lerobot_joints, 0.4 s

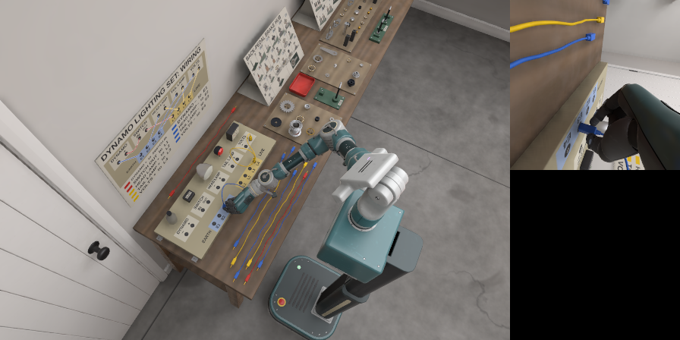R joints 43 44 -87 93 -34 1 20, 523 -21 25, 79 23 -57, -27 96 2, 3, tips 12 37 123, 15 64 126, 7 45 62, -10 43 56, -22 42 51. Torso joints 878. Base. Camera 161 444 1482, 21 -41 -89, -87 -49 2
{"j1.pos": 43.4, "j2.pos": 44.4, "j3.pos": -87.4, "j4.pos": 93.0, "j5.pos": -34.5, "j6.pos": 1.2, "j7.pos": 19.7, "grip.pos": 3, "thumb_x.pos": 11.5, "thumb_y.pos": 36.8, "thumb_z.pos": 123.1, "index_x.pos": 15.2, "index_y.pos": 63.6, "index_z.pos": 126.4, "middle_x.pos": 6.6, "middle_y.pos": 45.3, "middle_z.pos": 62.4, "ring_x.pos": -10.4, "ring_y.pos": 42.8, "ring_z.pos": 56.4, "little_x.pos": -21.7, "little_y.pos": 41.8, "little_z.pos": 51.3, "t1.pos": 878.1, "forward.pos": 0.0, "left.pos": 0.0, "turn_left.pos": 0.0}

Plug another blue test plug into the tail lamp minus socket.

{"j1.pos": 70.0, "j2.pos": 52.0, "j3.pos": -109.7, "j4.pos": 96.5, "j5.pos": -35.4, "j6.pos": 22.0, "j7.pos": 34.1, "grip.pos": 13, "thumb_x.pos": 14.6, "thumb_y.pos": 28.1, "thumb_z.pos": 124.2, "index_x.pos": 15.1, "index_y.pos": 66.4, "index_z.pos": 125.5, "middle_x.pos": 6.6, "middle_y.pos": 44.1, "middle_z.pos": 70.9, "ring_x.pos": -9.9, "ring_y.pos": 40.2, "ring_z.pos": 61.6, "little_x.pos": -20.7, "little_y.pos": 39.1, "little_z.pos": 55.4, "t1.pos": 877.7, "forward.pos": 0.0, "left.pos": 0.1, "turn_left.pos": 0.0}
